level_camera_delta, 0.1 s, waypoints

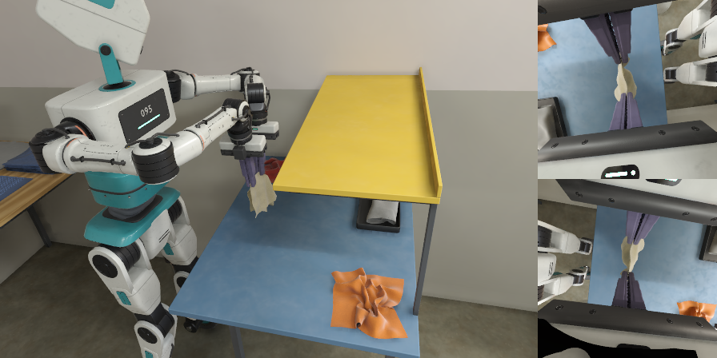R -110 629 1022, 5 99 15, 96 -1 -27, 3. L -85 642 1109, -4 99 -15, -96 0 27, 2. Base. Camera 841, -4 52 85, 100 9 0

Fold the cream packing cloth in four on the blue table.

R497527500499500496497 L496535499499499497498 B500500500
